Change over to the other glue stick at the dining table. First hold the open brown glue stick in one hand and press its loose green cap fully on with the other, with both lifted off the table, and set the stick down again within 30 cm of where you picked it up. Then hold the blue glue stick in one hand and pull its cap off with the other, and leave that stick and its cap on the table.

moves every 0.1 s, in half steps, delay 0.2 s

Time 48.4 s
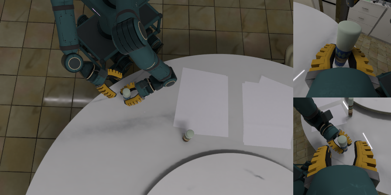C571 R480772356578558477471500404056e433701439 L488794353413531462460500592028e494703373

R531524488499500498500
R520516494
R510510498
R504502499
hold
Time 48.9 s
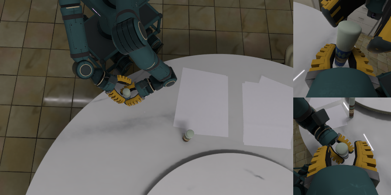C571 R488778354578558477472500404056e437708437 L488794353413531462460500592028e494703373

R500500500500500500460
R500500500500500500460
R500500500500500500460
hold
R500500500500500500460
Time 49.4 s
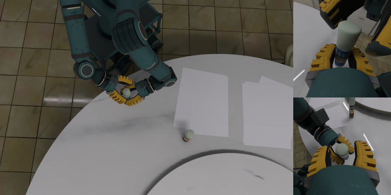C571 R489778354578558477472500404047e437708437 L488794353413531462460500592028e494703373

R500500500500500500490
R502502499500500500490
R502502499500500500490
R502502499500500500490
hold
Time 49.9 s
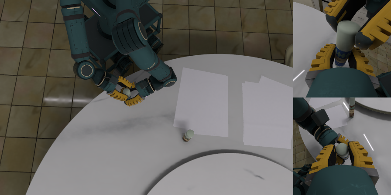C571 R489778354578558477472501404028e437708437 L488794353413531462460500592028e494703373

hold
hold
R500502500500500500490
R500502500500500500490
R502502499500500500490
hold
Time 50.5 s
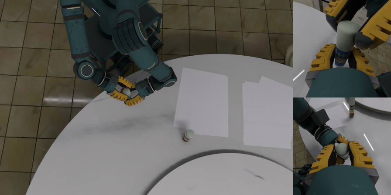C571 R489778354578558478472501404028e437709437 L488794353413531462460500592028e494703373

hold
R500494500
R500486500
R502474499
R502464499e508478509
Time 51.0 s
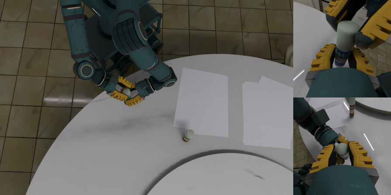C571 R489777354578558478472501404027e437708438 L488794353413531462460500592028e494703373

R500462500
R500464500
R500478500
R500494500
hold
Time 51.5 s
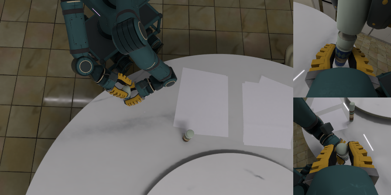C571 R489768354578558477472501404027e438702440 L488794353413531462460500592028e494703374

hold
L512500492500494500500
R500502500 L525502480500484500500
R499514503 L544504465500470500500
R500530507 L560504453500458500500
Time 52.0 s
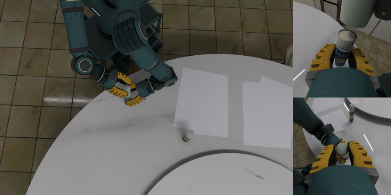C571 R489768354578558477472501404027e438703439 L492794350416531455452500588028e495703374

R501552512 L568506448500452500500e524506500
R500574517 L575506443500448500500
R499586520499500498500 L577506442499448498500
R499590520 L577506442499448498500
R499586520 L573508444502448499500
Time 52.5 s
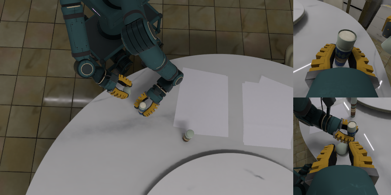C571 R489784357579558477472501404027e436709437 L510796337441531426422500562028e503704374

R498584518e499546491 L565510450502452499500e504506499
R500578514 L550520463499464498500
R501568509 L532532476500476500500
R499552503 L515538487500488500500
R498534501 L505532497
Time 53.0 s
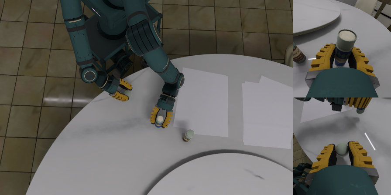C571 R489806361579557477472501404027e435722435 L525800325471531409405500530028e505708374

R498522501 L498520501
R500510500500502500535 L498510501500500500530
L500504500
R500504500500500500500
R500504500
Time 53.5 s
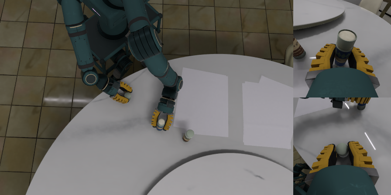C571 R489811361579557477471500404027e435727434 L526805325473531409404500529028e506713372

hold
hold
hold
L500500500
hold
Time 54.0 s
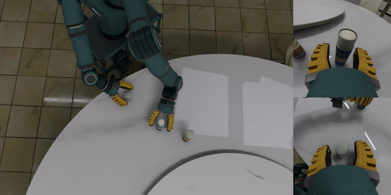C571 R489811361579557477472500404056e435727434 L526806325473531409404500529057e506713372

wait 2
R491492504 L502496510
R478482508 L507492524
R462466512 L514482541
R449452514 L518472558
R445438516 L519458562e511464512
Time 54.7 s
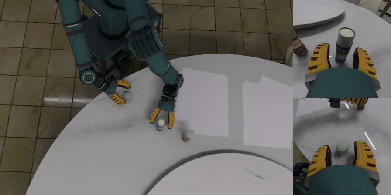C571 R484807363579557477471500404056e431721434 L527803330473531409404501528057e508710373

R446428518 L519446562
R453422516e478426520 L515438557
R456424514 L516436552
R468440510 L512450538
R477462506 L507468524
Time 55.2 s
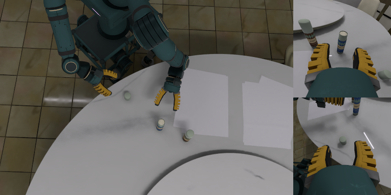C571 R469786367579557476471500404056e422702439 L532787348473531409404501528057e511697379

R490482502 L502486510
hold
L500500500
hold
hold
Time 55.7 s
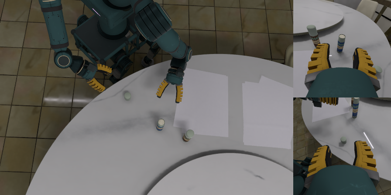C571 R467783368579557477471500404056e421697441 L533784350473531409404500529057e512693381

hold
hold
hold
hold
hold
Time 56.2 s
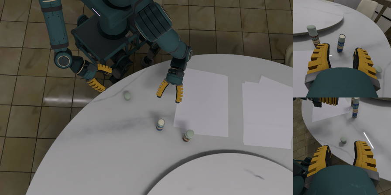C571 R467783368579557477472500404056e421697441 L533784350473531409404500529057e512693381

hold
hold
hold
hold
hold
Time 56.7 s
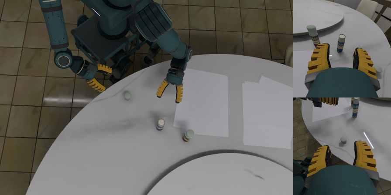C571 R467783368579557477472500404056e421697441 L533784350473531409404500529057e512693381

done
